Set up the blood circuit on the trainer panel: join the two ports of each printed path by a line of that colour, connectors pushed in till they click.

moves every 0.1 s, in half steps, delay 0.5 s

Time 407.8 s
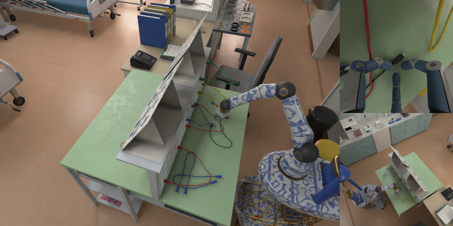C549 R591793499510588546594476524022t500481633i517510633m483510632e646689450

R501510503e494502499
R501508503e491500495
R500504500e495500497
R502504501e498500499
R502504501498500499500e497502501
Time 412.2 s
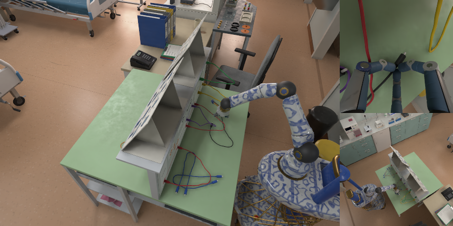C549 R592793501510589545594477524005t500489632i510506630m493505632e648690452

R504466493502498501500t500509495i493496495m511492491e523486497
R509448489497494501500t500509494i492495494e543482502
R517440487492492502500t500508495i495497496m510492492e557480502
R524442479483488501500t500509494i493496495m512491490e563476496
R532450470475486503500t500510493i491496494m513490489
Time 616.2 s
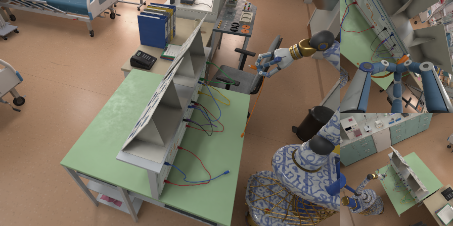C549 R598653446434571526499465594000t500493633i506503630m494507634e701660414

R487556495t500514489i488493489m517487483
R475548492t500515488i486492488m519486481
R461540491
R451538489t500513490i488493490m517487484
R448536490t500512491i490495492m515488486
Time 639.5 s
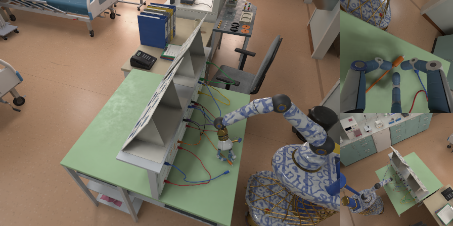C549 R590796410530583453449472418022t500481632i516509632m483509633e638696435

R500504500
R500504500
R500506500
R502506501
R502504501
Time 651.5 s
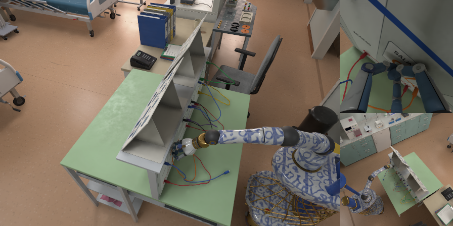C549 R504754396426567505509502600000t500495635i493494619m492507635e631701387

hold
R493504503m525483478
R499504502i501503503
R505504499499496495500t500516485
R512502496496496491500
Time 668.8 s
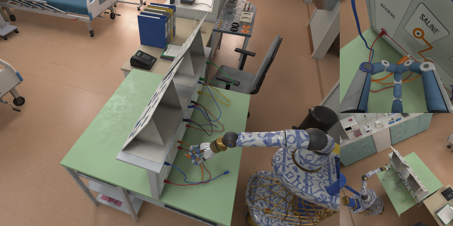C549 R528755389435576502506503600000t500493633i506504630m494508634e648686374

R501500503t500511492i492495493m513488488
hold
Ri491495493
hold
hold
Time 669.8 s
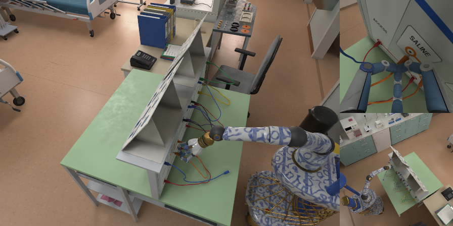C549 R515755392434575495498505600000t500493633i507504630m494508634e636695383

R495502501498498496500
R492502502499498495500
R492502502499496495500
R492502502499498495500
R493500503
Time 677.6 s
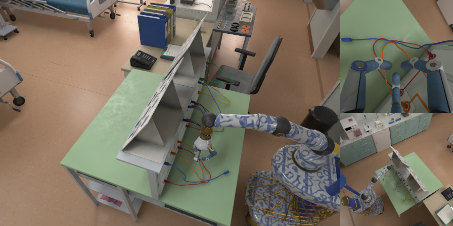C549 R541761390491594466400492505022t500481633i516509633m483509633e628702403

hold
R512504500502478501500
R523510497501454503500
R525512497499446502500
R525512497499446502500
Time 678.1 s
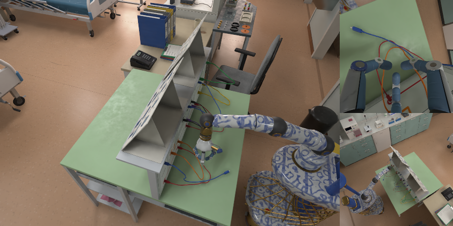C549 R545763390501594465404491475022t500481633i516509633m483509633e626705405

R525512497499446502500
R527512498499446502500
R525512497499448502500e496510484
R526510495500448500500
R526510495500446500500
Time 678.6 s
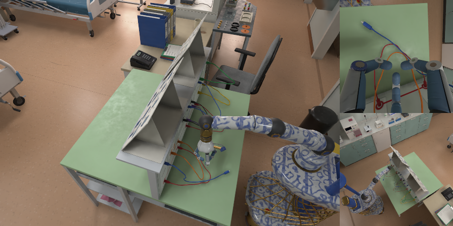C549 R550765389510594467417490445022t500481633i516509633m483509633e625708405

R525512497499446502500
R526512495499446502500
R528512496499448502500
R528510496497446501500
R526510495498446499500
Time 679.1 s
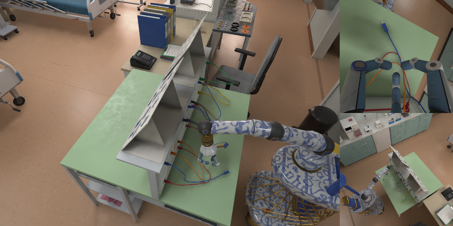C549 R558768388524594475455488412022t500481633i516509633m483509633e624711403

R526512495500446500500
R526514495498448499500
R525522497497448493500
R523530500498450487500
R523538497501454479500
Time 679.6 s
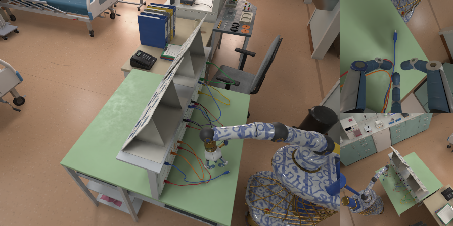C549 R565772388533594488505485401022t500481633i516509633m483509633e626707398

R520544498503458476500
R516548500503462479500
R516546500503468483500
R514542499502472489500
R512536500501476494500
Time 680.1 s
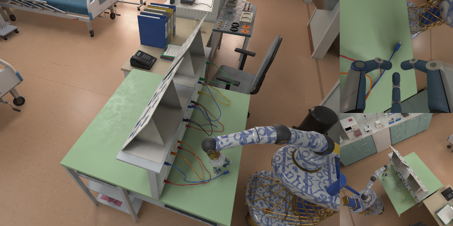C549 R573778388541591504550481416022t500481633i516509633m483509633e627706394

R510528499501480498500
R508522498500486500500
R504512500499492502500
hold
hold
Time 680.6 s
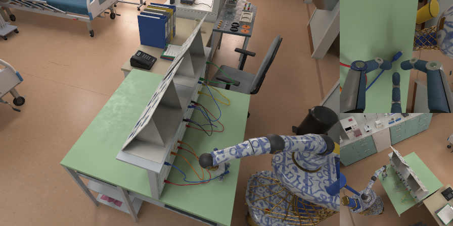C549 R577790388552583521571472435022t500481633i516509633m483509633e623718389

hold
R502500501
R505502503
R505504503
R507504504
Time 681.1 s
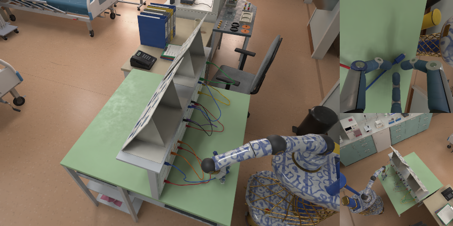C549 R579794388549583526577472442022t500481633i516509633m483509633e624717387

R507504504
R507504504
R508504502
R506504501499502502500
R505506503
R503506502
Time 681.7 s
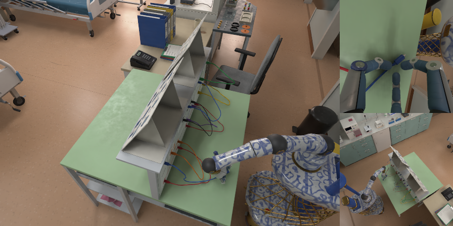C549 R580795388549583526577472442022t500481633i516509633m483509633e624715387

R502506501
R500506500
R500506500
R500504500e500504493
R500504500
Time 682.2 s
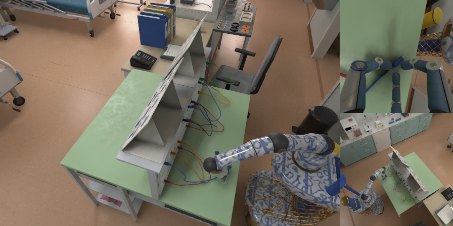C549 R581796389549584525577473442022t500481633i516509633m483509633e625713388

R500504500
R500506500
R500506500
R500504500
R500504500
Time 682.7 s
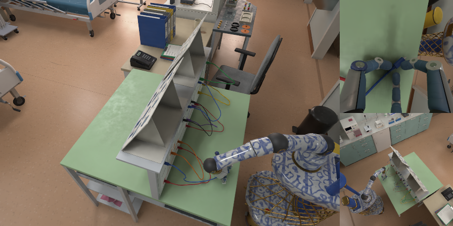C549 R582798389549583525576473442022t500481633i516509633m483509633e625714387

R500500500t500505500i496498500m505498500
Rm504498500
Ri496498500m504498500
Rt500504500i500499500m504497500
Rt500504500m504497500
Rt500504500i501500500m504497500
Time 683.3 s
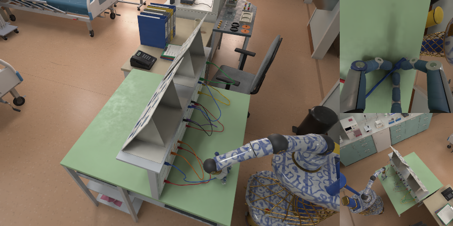C549 R582800389549584525577473442022t500481633i516509633m483509633e624714387

Rt500505500m505498500
R503502499t500500499i498500499m501500499
R503504499t500503498i495497498m504497497
Rt500503497i493496497m505496496
hold
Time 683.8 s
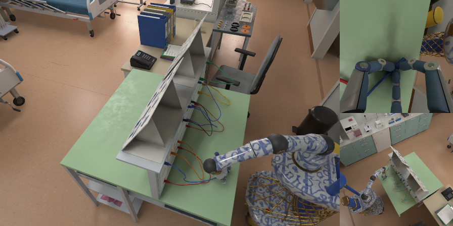C549 R582799389549584525577473442011t500488633i514508633m489506633e625714387

Ri494497498
hold
hold
R500500500
R500494500
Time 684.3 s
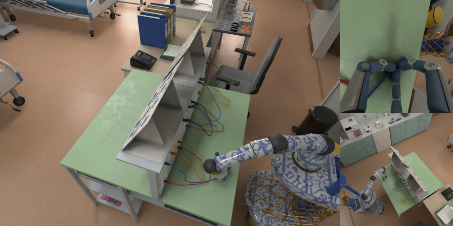C549 R582800389549583525577473442008t500490633i514507632m491505633e625714387

R500488500
R500482500t500505497i498499500m506496495
R500478500t500504498m505497497
R502476501
R502478501t500504498m505496496
R500486500
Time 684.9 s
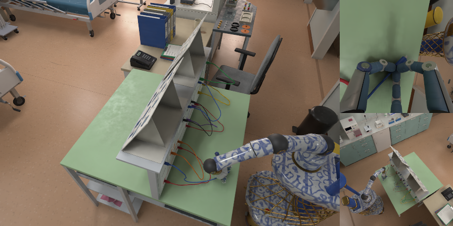C549 R582799389549583525577473442004t500490633i508505629m492505633e625714387

hold
hold
hold
R496486502501506498500
R494468506503514499500t500506496i497498499m508494494
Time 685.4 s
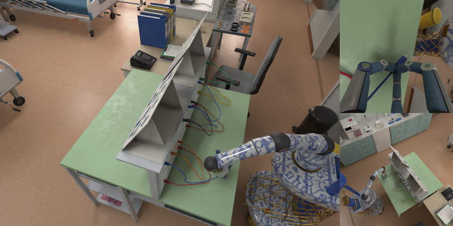C549 R582793389549584525577473442002t500491633i507504629m492506633e626711387

R491452511504522500500t500509493i493496495m512491489
R488440512503530502500t500510493i492496495m513491489
R486434512501536510500t500511492i492495494m514490488
R486434515501538517500t500512492i491495493m515489487
R488440516502540520500t500510493i493496495m513490489
R487452513502542520500
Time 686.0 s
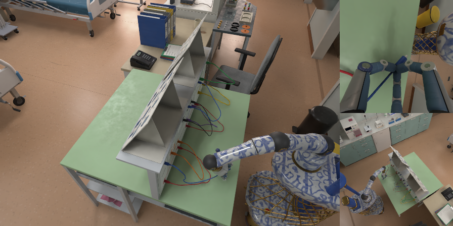C549 R581790390550583524573473438002t500491633i507504629m492506633e626711388

R487464513502542520500
R487472513503544518500
R487478513504544512500
R486482512504544505500
R485484514504546500500
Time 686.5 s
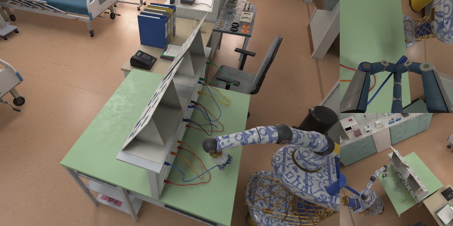C549 R577773393546588509551482416000t500492633i506504629m493507633e628703394

R485484514505548499500
R486484512505548499500
R486484512504546498500t500511492i491495493m514489487e496510507
R487484513504546498500t500510493i492495494m513489488
R486486512504546498500
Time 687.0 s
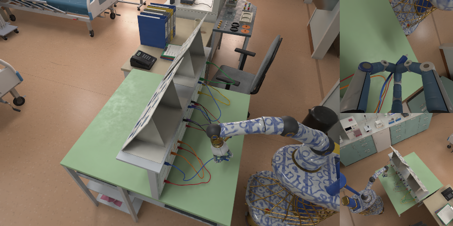C549 R573765396534594495513490401000t500492633i506504629m493507633e632696399

R487486513504546498500t500511492i491495493m514488487
R487484513504546498500t500510493i492495494m513489488
R486484512504548498500t500511492i491495493m514488487
R486484512504548498500t500510493i492495494m513489488
R486484512502546497500t500511492i491495493m514488487
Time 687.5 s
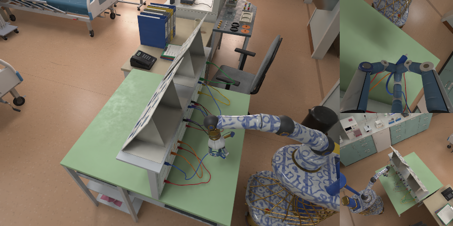C549 R569761399531594485468495405000t500492633i506504630m494507633e630699402

R487484513501546498500t500512491i490494491m515487485
R486486515502546497500t500510493i492495494m513489488
R487484513502546497500t500511492i491495493m514488487
R486484512502548497500t500510493i492495494m513489488
R488484512502544497500
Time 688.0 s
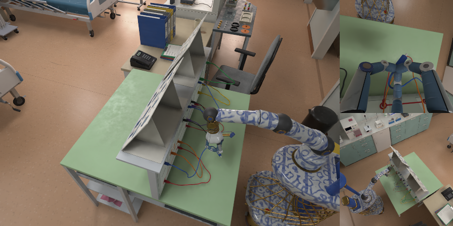C549 R565757402525594476429500429000t500492633i506503630m494507634e630699406

R491492507501526498500t500511492i491495493m514488487
R496498502500508500500t500511493m513489488
hold
hold
R495492504501520498500
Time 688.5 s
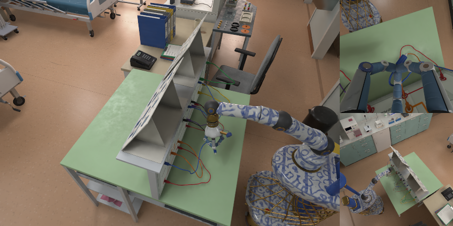C549 R560753406515594469406504467000t500492633i506503630m494507634e631698409

R489486510500540496500
R487484513500546496500
R486484512500548496500
R486484512500548496500t500512491i490494491m515487485
R487484513500546496500t500513490i488493490m517486484
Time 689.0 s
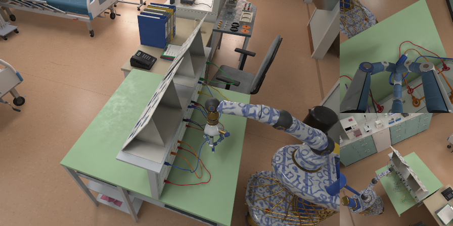C549 R559752407512594468402505478000t500493633i506504630m494507634e631698409

R488484512500546496500t500514489i487492488m518486482
R487484511500546496500e505492491
R486484512499546497500e503494490
R486484512499548497500e504490493
R487482511498548496500
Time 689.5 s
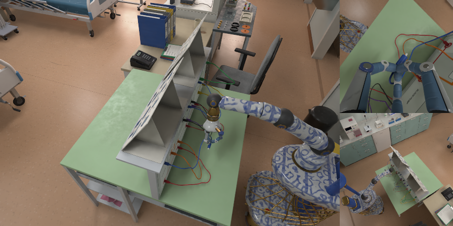C549 R555747410502594465403510521000t500493633i506504630m494508634e632696411

R487484511498546496500
R487486513498546496500
R487484511498548496500
R487482511498546496500
R487484511496544500500
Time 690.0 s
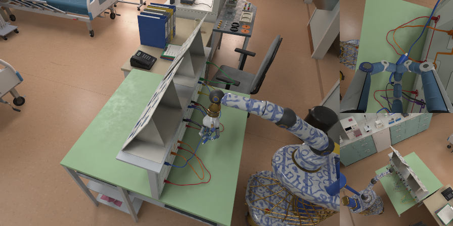C549 R551743413491594467422514561000t500493633i506504630m494508634e634694409

R488486512487542506500
R491488511478538513500
R491490511474532520500
R488492512471528525500
R488492512470526526500
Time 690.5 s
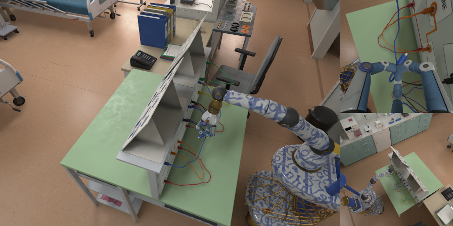C549 R546739417480594472461519590000t500493633i506504630m494508634e636691408

R486494512471524529500
R478496513473524530500
R472496516473522530500
R466498517474518531500e501500514
R462502517478514529500
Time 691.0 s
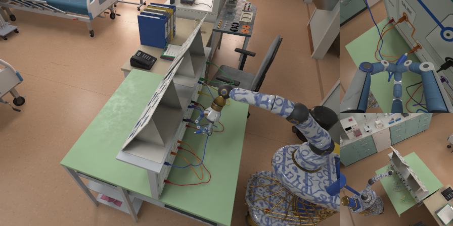C549 R543736419458583463486535593000t500493633i506504630m494508634e643683408

R457502516485512521500
R457500516490510513500
R474500508
R492500502
Rt500511492i491495493m514488487
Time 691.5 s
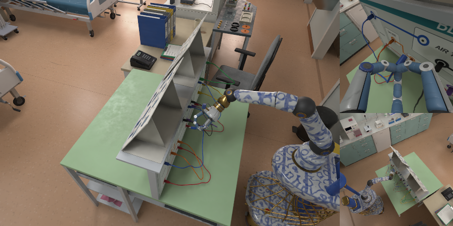C549 R535734422430556456492556582000t500493633i506504630m494508634e648679412

R502498501
hold
hold
R498500499498502499500
R495500501498504496500
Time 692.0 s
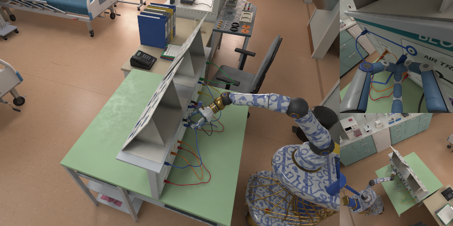C549 R527734425422544457492562578000t500493633i506504630m494508634e644683415

R492500502498506492500
R492500502498506492500
R491498499498506492500
R491498499498506492500
R492500502499504495500
R493500503499502497500
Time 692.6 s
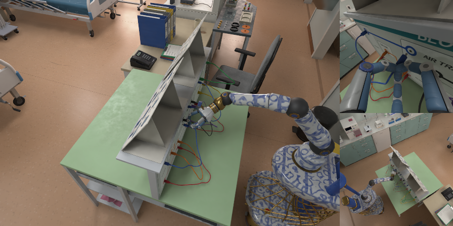C549 R526734425421545457494563578000t500493633i506504630m494507634e644683415

R495500504
R495498501
R493500503501504503500
R493500503501508505500
R495500501502510508500t500512491i489494491m515487485
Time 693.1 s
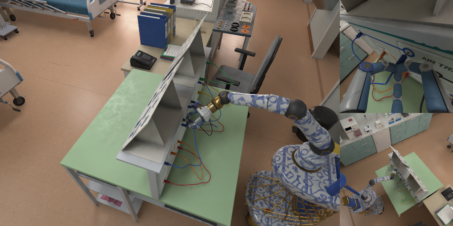C549 R524734426423550460502564577000t500493633i506504630m494507634e642684414

R493500503504512509500t500513490i488493490m517486484
R499500502499496497500t500515489i486492488m518486482
hold
R499502502499498497500
hold
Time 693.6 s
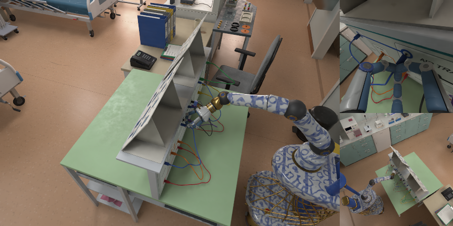C549 R523734426421549463504564577000t500493633i506504630m494507634e642684413

hold
hold
R497500501501502503500
R499500502502510508500
R498500503504516512500
